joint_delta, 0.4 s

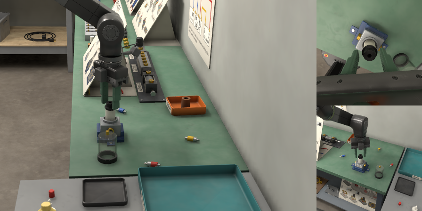R joints 5 35 89 0 56 143, 528 -105 113, 0 0 -100, 53 -85 0, 43. Torso joints 466. Base. Camera 395 -1542 752, 17 90 -41, 98 -17 4

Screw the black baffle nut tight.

R500502499499500120500
